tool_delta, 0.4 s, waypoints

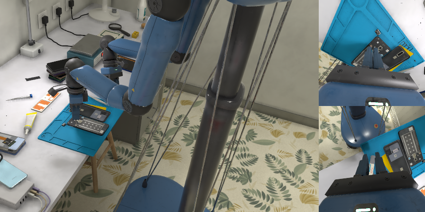R -81 927 1325, 22 88 -42, -52 -26 -81, 22. L -220 932 1149, 0 100 0, -25 0 97, 6. Base. Camera 989, 8 59 80, 99 -13 0

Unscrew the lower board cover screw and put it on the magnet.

R500500500 L493500502500500577494 B500500500
